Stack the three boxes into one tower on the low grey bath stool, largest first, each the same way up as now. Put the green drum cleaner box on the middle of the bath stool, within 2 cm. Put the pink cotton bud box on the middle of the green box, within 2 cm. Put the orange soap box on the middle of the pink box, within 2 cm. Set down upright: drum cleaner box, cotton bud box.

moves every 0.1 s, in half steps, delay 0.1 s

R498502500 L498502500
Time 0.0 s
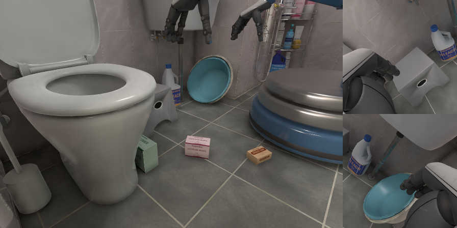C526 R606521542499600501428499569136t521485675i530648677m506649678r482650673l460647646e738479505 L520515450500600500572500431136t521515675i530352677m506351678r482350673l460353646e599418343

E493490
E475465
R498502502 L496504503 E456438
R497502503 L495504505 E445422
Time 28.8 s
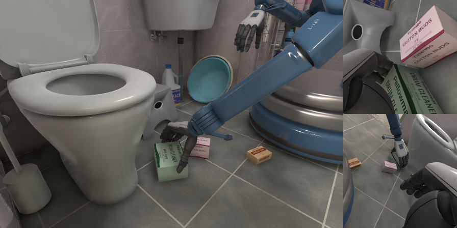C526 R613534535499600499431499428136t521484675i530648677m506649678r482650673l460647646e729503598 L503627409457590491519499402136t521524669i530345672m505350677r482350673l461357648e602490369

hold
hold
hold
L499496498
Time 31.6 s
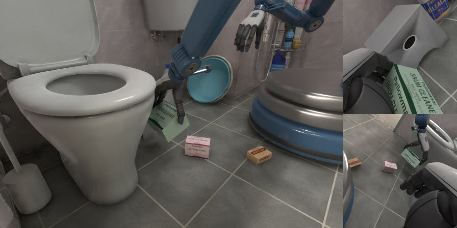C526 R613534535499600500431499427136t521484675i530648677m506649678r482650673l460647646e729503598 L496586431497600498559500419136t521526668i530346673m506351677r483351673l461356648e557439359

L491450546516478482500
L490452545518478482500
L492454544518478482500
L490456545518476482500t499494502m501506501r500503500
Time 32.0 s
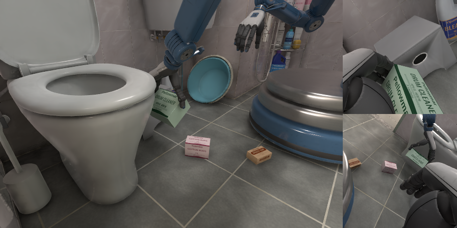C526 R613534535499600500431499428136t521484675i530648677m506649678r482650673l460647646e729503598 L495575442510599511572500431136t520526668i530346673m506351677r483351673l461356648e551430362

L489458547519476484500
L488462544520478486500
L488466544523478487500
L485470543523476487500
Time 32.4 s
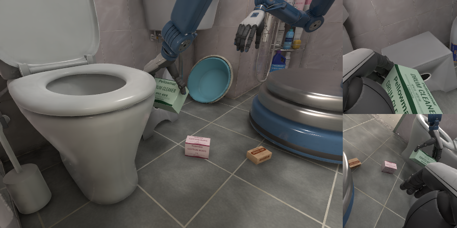C526 R613534535499600499431499428136t521484675i530648677m506649678r482650673l460647646e729503598 L493566453518595527584500445136t520526668i530346673m506351678r482351673l461356648e550427362

L482476542521476488500
L479478543522476490500
L479482543523476491500t500494502r500504501
L476486543523476491500
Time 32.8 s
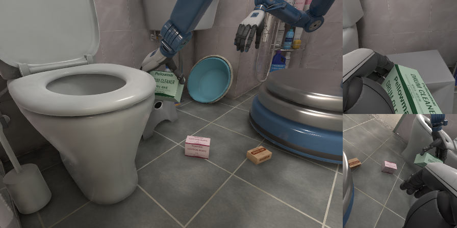C526 R613534535499600499431499428136t521484675i530648677m506649678r482650673l460647646e729503598 L490559463519587546592500462136t520526668i530346673m506351678r482351673l461356647e553431360

L476490543523476493500
L474492543524476495500
L475494541524476495500
L473498542524476495500
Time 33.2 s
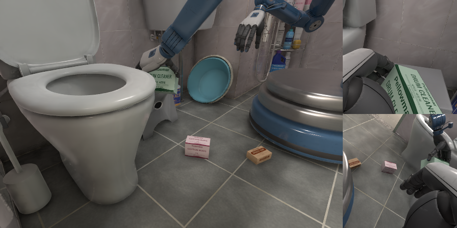C526 R613534535499600499431499428136t521484675i530648677m506649678r482650673l460647646e729503598 L484556473514576563598500479136t521526668i530347673m506351678r482351673l461356647e559444360

L471500542525476497500
L471504541524474500500
L471506541524474500500e564608532
L470508543524474500500e565610544
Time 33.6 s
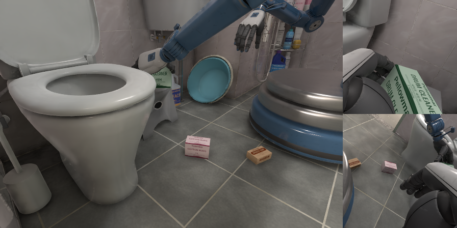C526 R613534535499600499431499428136t521484675i530648677m506649678r482650673l460647646e729503598 L478555483502564577600500497136t521526668i530347673m506351678r482351673l461356647e569463363

L468510544523476502500e567612557
L472512538520478504500e565606562
L474512534518480505500e562594566
L479512530515482504500e554580563
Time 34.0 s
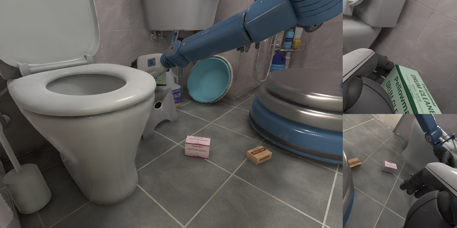C526 R613534535499600499431499428136t521484675i530648677m506649678r482650673l460647646e729503598 L470556492488550586599500513136t521526668i530347673m506351678r482351673l461356647e581485374

L483510524512484503500e545564558
L491506513507490501500e528538535
L496502506
L499502503
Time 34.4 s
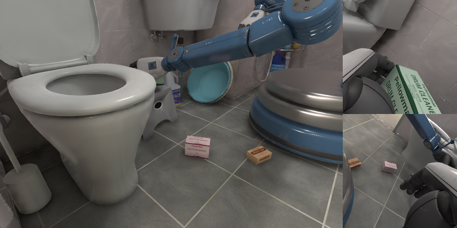C526 R613534535499600499431499428136t521484675i530648677m506649678r482650673l460647646e729503598 L467557496480544588598500522136t521526668i530347673m506351678r482351673l461356647e589497385

hold
hold
hold
hold
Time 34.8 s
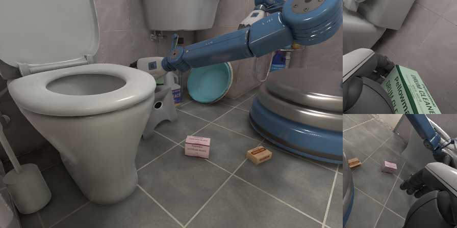C526 R613534535499600499431499428136t521484675i530648677m506649678r482650673l460647646e729503598 L467557496480544588597500522136t521526668i530347673m506351678r482351673l461356647e589497385

L498500501
Lt501494501i499504501m500507501r501505501
hold
hold
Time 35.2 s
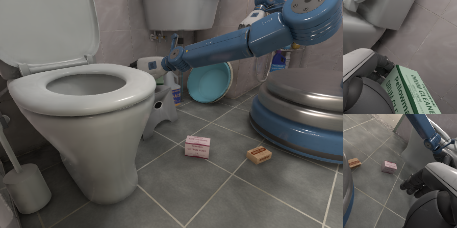C526 R613534535499600499431499428136t521484675i530648677m506649678r482650673l460647646e729503598 L467557496480544588597500522136t521526668i529347673m506351678r482351673l461356647e589497385

L486508507504500500500
L472514516507500501500
L467526518508500503500
L468534516508500503500
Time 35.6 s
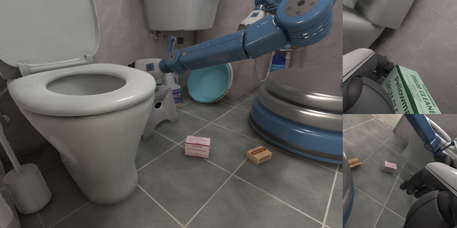C526 R613534535499600500431499428136t521484675i530648677m506649678r482650673l460647646e729503598 L463558499480540589598500522136t522526668i529348673m505351678r482352673l461355647e587499389

L478536510506498499500
L487532506
L495526503500498500500
L498518501t499494502m501506501
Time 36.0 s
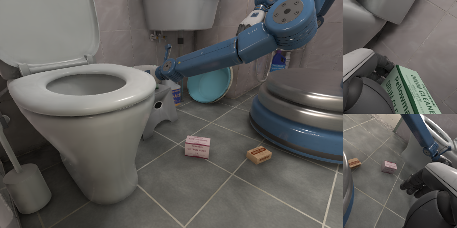C526 R613534535499600500431499428136t521484675i530648677m506649678r482650673l460647646e728503598 L459565501480537591598500522136t522526668i529348673m505351678r482352673l461355647e585502398

hold
hold
hold
L498506501t499497502i500502501m500503501r500502501l500499499
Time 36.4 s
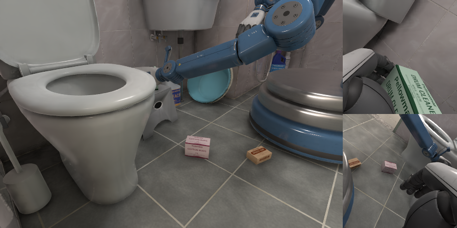C526 R613534535499600499431499428136t521484675i530648677m506649678r482650673l460647646e729503598 L459566501479537591597500522136t522526668i529348673m506351678r482352673l461355647e585503400

Lt500500499i500500501m500501500r499500500l500500501
Li500499500m500499500r500499500l500499499
Lt499500499i500500499l500497499
Lt498501500i500500499m500499499r500499500l500499500
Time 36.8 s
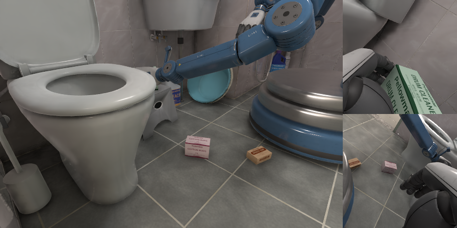C526 R613534535499600499431499428136t521484675i530648677m506649678r482650673l460647646e729503598 L459566501479537590597501523136t522527667i529345673m506350678r482350672l461356647e585503400

Lt502502500i500500499m500499499r500499500l500499500
Lt507506497i500495496m500495497r500495497l500496498
Lt507511494i500488492m500488492r500491494l500493496
Lt499511493i500488492m500485489r500487491l500487491
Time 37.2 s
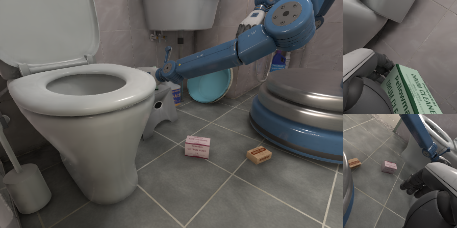C526 R613534535499600499431499428136t521484675i530648677m506649678r482650673l460647646e729503598 L459566501479537590597500523136t527532666i529342669m506346675r482346671l461352645e585503400

Lt494505497i501493496r500492494l501491493
Lt494501499m500494495r500491493l499488490
Lt498497501i500499500
Lt499498501r500495497
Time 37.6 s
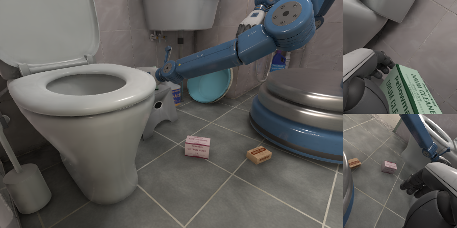C526 R613534535499600499431499428136t521484675i530648677m506649678r482650673l460647646e728503598 L459566501479537591597500523136t522539662i530333664m506332665r482334661l462342638e585503400

Lm500499500l499495496
Ll499495496
Lt500499500l499495496
L501502493
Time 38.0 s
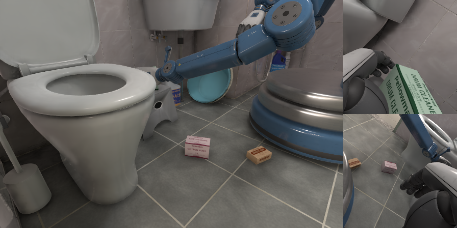C526 R613534535499600499431499428136t521484675i530648677m506649678r482650673l460647646e728503598 L459566501479537591597500522136t521537663i530332663m506331665r482330660l460336633e585503400

L503502483
L508502470499502498500
L512500456497504499500
L514498451496508500500
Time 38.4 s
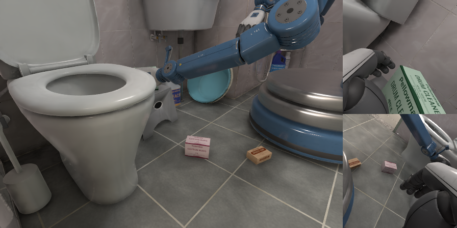C526 R613534535499600499431499428136t521484675i530648677m506649678r482650673l460647646e729503598 L460566496480538590598500522136t521535663i530332663m506331665r482330660l460335633e586502396

L518500454493510499500
L515502466492510497500
L508502485
hold
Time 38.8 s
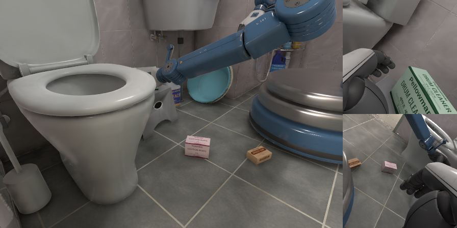C526 R613534535499600499431499428136t521484675i530648677m506649678r482650673l460647646e729503598 L464565488486542589599500516136t521535663i530332663m506331665r482330660l460335633e584495385

hold
L498504501
hold
hold
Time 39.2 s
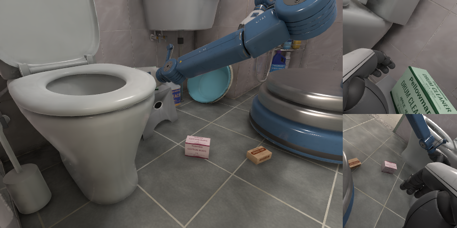C526 R613534535499600499431499428136t521484675i530648677m506649678r482650673l460647646e729503598 L464565488486542589599500515136t521535663i530332663m506331665r482330660l460335633e583494384

L499504498
hold
hold
L498504501
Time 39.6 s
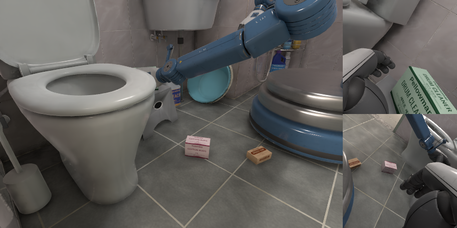C526 R613534535499600499431499428136t521484675i530648677m506649678r482650673l460647646e728503598 L464566487486542589599500515136t521535663i530332663m506331665r482330660l460335633e583494384

hold
L501504497t500498500i500501501m500502501r500502502l500503503
L510502484496508500500t500495503i500505504m500505504r500506504l500507506
L521500470488516499500t501492505i500508506m500508506r500509506l500509507
